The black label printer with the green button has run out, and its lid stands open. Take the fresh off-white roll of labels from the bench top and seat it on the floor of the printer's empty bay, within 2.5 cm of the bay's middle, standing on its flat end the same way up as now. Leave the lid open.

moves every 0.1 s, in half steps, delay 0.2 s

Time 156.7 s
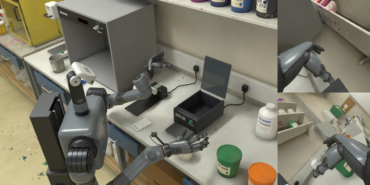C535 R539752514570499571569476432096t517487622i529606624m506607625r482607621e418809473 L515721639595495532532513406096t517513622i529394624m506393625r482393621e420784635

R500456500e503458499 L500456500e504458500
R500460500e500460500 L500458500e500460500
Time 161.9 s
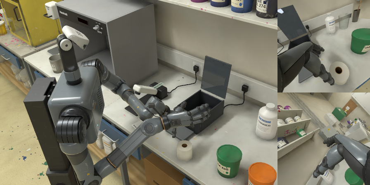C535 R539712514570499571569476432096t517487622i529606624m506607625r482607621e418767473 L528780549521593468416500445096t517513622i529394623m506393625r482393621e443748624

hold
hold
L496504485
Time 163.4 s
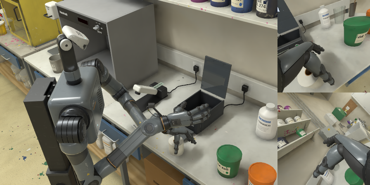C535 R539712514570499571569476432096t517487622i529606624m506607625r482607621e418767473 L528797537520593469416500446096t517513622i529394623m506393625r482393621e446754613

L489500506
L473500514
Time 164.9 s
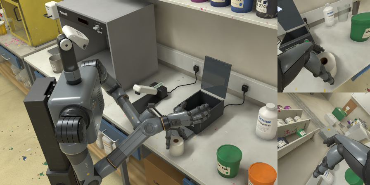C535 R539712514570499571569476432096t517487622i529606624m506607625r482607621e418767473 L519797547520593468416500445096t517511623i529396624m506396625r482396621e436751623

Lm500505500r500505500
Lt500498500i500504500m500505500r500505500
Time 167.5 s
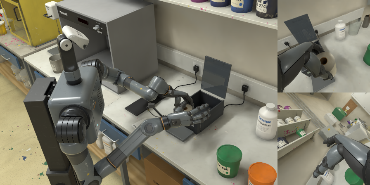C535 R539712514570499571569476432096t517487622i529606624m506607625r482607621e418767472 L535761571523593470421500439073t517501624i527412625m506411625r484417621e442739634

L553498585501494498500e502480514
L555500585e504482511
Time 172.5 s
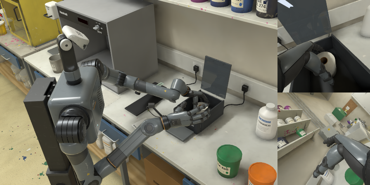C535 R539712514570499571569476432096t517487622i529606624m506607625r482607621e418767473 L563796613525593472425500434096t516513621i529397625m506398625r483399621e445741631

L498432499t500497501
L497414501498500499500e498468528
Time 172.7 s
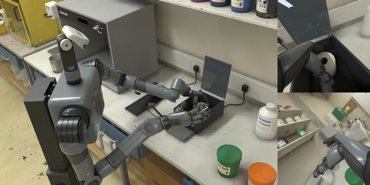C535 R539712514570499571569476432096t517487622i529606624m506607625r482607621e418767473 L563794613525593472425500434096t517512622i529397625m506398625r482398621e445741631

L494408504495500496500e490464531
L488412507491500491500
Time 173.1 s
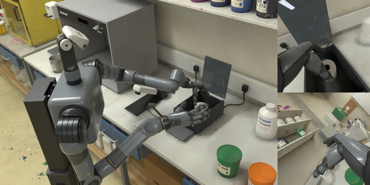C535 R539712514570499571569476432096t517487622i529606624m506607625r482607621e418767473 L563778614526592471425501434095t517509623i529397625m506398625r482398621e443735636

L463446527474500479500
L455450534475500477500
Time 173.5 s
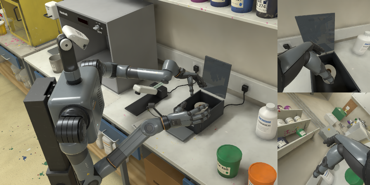C535 R539712514570499571569476432096t517487622i529606624m506607625r482607621e418767473 L557763618538582457425500434095t517509623i529397625m506398625r482398621e432732641

L444474540481502484500
L459484531488500488500
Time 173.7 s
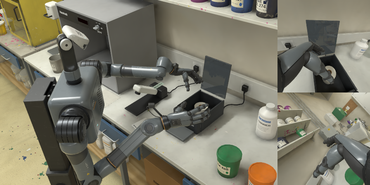C535 R539712514570499571569476432096t517487622i529606624m506607625r482607621e418767473 L552758622544574450425500434095t517509623i529397625m506398625r482398621e423731643

L479494517
L496498505496500498500
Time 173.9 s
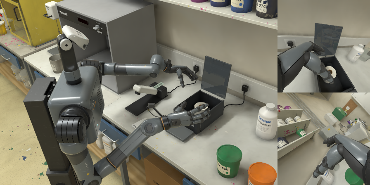C535 R539712514570499571569476432096t517487622i529606624m506607625r482607621e418767473 L545754627549567444425500434095t517509623i529397625m506398625r482398621e414729644

hold
hold
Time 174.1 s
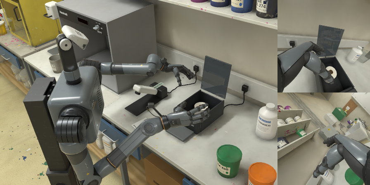C535 R539712514570499571569475432096t517487622i529606624m506607625r482607621e418767473 L543753629551565443425500434095t517509623i529397625m506398625r482398621e410729644

hold
hold
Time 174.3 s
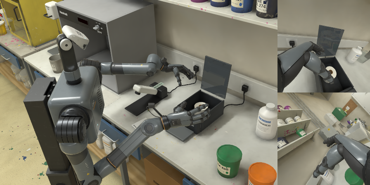C535 R539712514570499571569476432096t517487622i529606624m506607625r482607621e418767473 L543753629551564442425500434095t517509623i529397625m506398625r482398621e410729644

L497502501
hold
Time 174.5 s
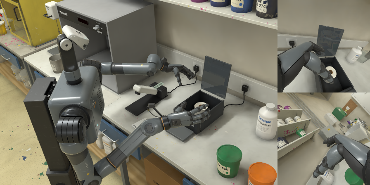C535 R539712514570499571569476432096t517487622i529606624m506607625r482607621e418767473 L543753629551564442425500434095t517509623i529397625m506398625r482398621e410729644

hold
hold
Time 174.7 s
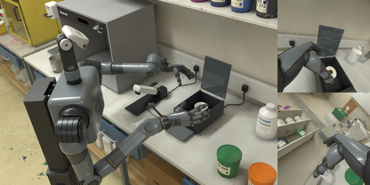C535 R539712514570499571569476432096t517487622i529606624m506607625r482607621e418767473 L543753629551564442425500434095t517509623i529397625m506398625r482398621e410729644

hold
L500500500
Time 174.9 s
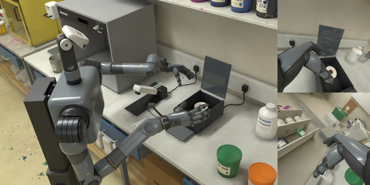C535 R539712514570499571569476432096t517487622i529606624m506607625r482607621e418767473 L543754629551564442425500434095t517509623i529397625m506398625r482398621e410729644

hold
hold
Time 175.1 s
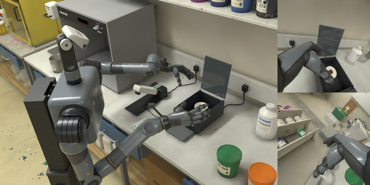C535 R539712514570499571569476432096t517487622i529606624m506607625r482607621e418767473 L543754629551564442425500434095t517509623i529397625m506398625r482398621e410729644

hold
hold
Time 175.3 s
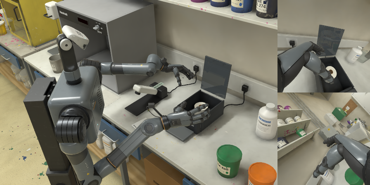C535 R539712514570499571569476432096t517487622i529606624m506607625r482607621e418767473 L543754629551564442425500434095t517509623i529397625m506398625r482398621e410729644

hold
hold
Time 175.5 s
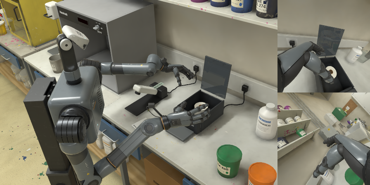C535 R539712514570499571569476432096t517487622i529606624m506607625r482607621e418767473 L543754629551564442425500434095t517509623i529397625m506398625r482398621e410729644

done
